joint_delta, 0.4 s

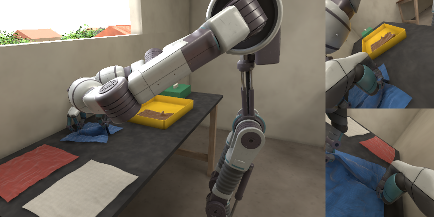R joints 68 -4 -41 17 73 -63 -77, 844 53 19, 0 1 -100, 19 98 1, 0, tips 18 46 151, 26 58 153, 6 76 152. L joints 62 32 -69 77 97 -69 -71, 663 62 69, 0 -1 -100, 23 97 -1, 0, tips 23 -45 151, 29 -65 153, 7 -58 153. Torso joints 569. Base. Camera 22 1040 565, 28 -89 -35, -96 -29 -3

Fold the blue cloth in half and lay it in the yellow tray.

R490512496539493492524499t505514496i502489495m500498500 Lt500485495i500510496m500505497 B500500500
